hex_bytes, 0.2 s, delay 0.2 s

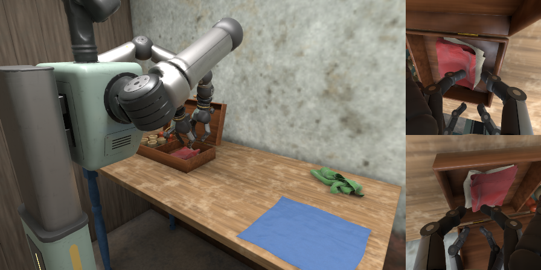R -87 403 1083, 12 91 40, -79 -16 59, 24, tips 0 -22 145, 23 102 129, 0 20 147, -23 103 129. L -26 401 1157, -15 98 11, 74 18 -65, 25, tips 0 22 145, 23 -102 129, 0 -20 146, -23 -96 135. Base. Camera 520, -1 32 95, 100 2 0

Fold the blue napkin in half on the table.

82079A78A80283379BB188007A58008008008008008568008008008007C87F57B57CA7EA79AAFB8008578008008008008007A8801800800800800800800
